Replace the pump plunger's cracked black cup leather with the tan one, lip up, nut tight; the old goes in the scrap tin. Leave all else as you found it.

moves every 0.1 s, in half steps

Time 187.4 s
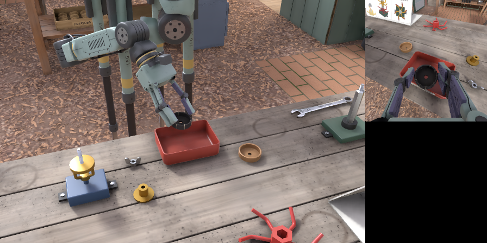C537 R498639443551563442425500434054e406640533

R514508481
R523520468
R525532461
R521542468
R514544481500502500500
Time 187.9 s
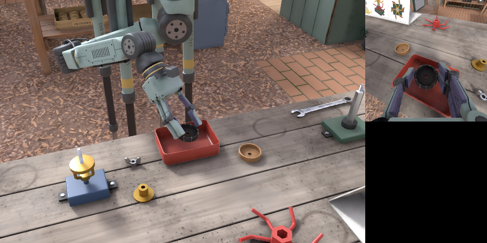C537 R503645436551564442425500434054e408641525

R506540492
R501532498
R500522500
R499514502
hold
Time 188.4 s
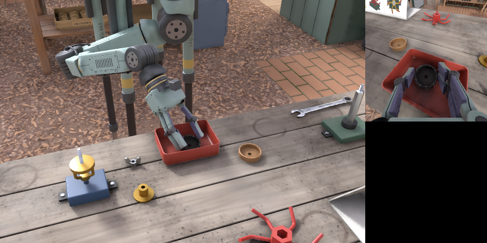C537 R504652435550563441424500435054e409646526

hold
hold
R500500500500500500512
hold
hold
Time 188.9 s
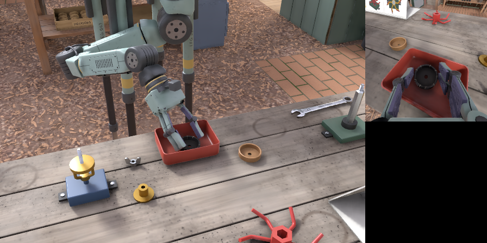C537 R504652435550563441424500435061e409646526

hold
hold
hold
R500494500
R500480500
R501464498
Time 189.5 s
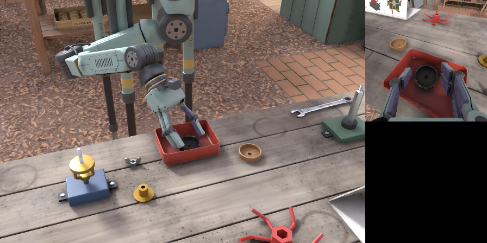C537 R504651435550563441424500435066e409645525

R503448500
R518442496500504500500
R543444494498510499500
R571454490497516498500
R593466488495520496500
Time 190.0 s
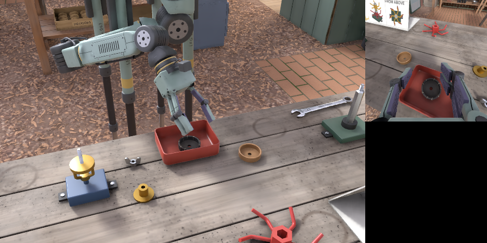C537 R512637434547563438420500440066e410633513

R603480488495522496500
R605492487495522496500
R600506488495522496500
R590518488495520496500
R570528491497516498500
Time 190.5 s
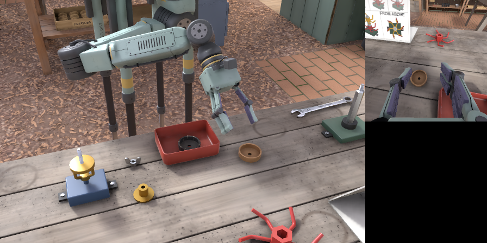C537 R537637430536559428410500455066e428623483

R548534495498510499500
R527534497498506499500
R511528498
R503516500
hold
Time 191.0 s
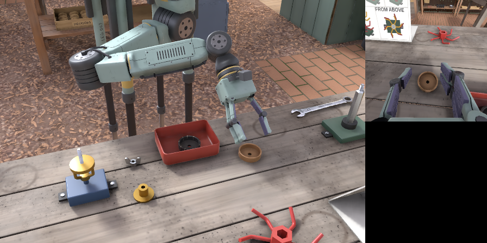C537 R544644429532558425408500460066e435625476

hold
hold
R497510498500500500506
R495520496e490504507
R494530495e491510509
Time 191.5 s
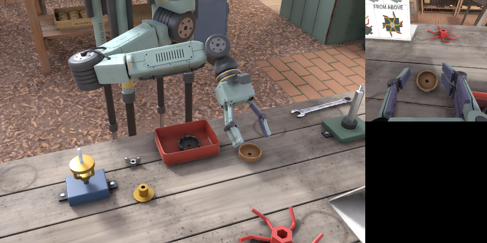C537 R543646429532558425408500460072e434626477

R495536496
R498536499
R500528500
R500518500
R500512500
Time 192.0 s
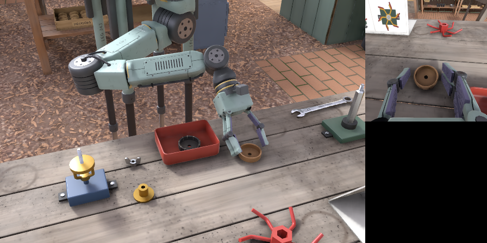C537 R543653429532558425408500460072e433630478

hold
hold
hold
R500500500500500500480
hold
hold
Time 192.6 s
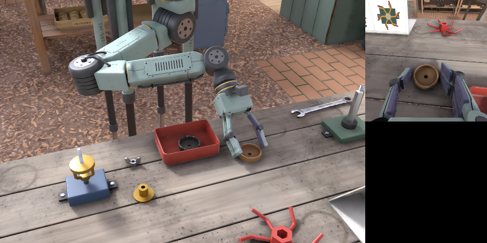C537 R543654429532558425408500460064e433631479

hold
hold
hold
R500492500
R500480500
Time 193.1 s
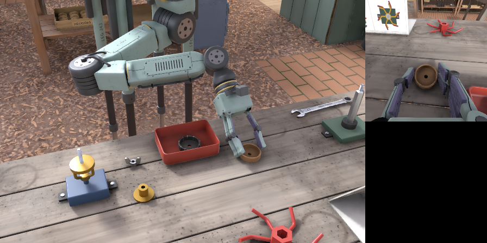C537 R543653429532558425408500460054e433630479

R488462496500500500496
R471448489500502500500
R447438481500508500500
R426440476500514500500
R409442469500520500500e458466544
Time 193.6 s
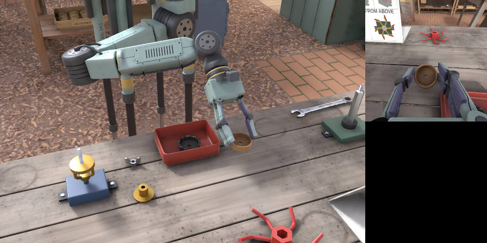C537 R533641426529558424406500465054e428624483

R403448467500524500500
R401454466500526500500
R399458466499526502500
R397460465499526502500
R397464468500526500500
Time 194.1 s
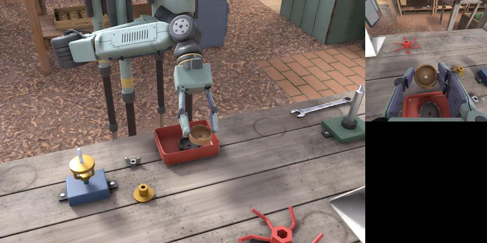C537 R507629417512558420401500486054e418619495

R396466467500526500500
R394468466500526500500
R395468464499524502500e479484536
R397472465499524502500e485480531
R394472466500526500500
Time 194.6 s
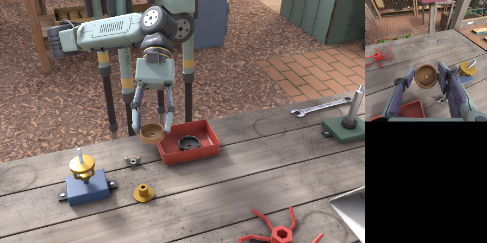C537 R481621408494558419400500507054e413616504

R393476467500526500500
R397480468499524502500
R403486470499522502500
R417492472500518500500
R428498477500512500500
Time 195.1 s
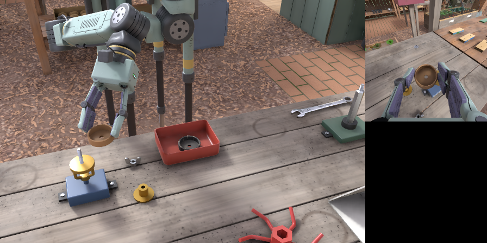C537 R456616401478559422404500527054e411614509

R441506482500508500500
R456512486
R473516490
R486516495
R497510500
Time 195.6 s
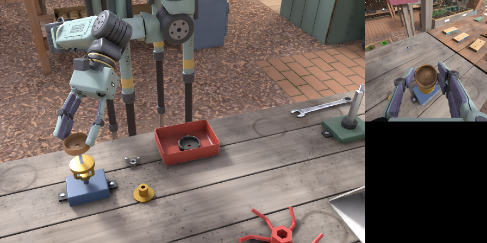C537 R445619397476559423405500530054e410617511

hold
R500502500
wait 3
R500500503
R500502503
R499506502
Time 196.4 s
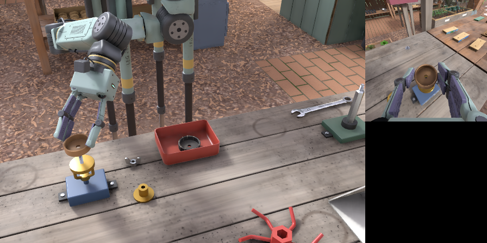C537 R446620398476559423405500530054e409617512

R500510500
R500512500
R500512500
R500510500
R500510500
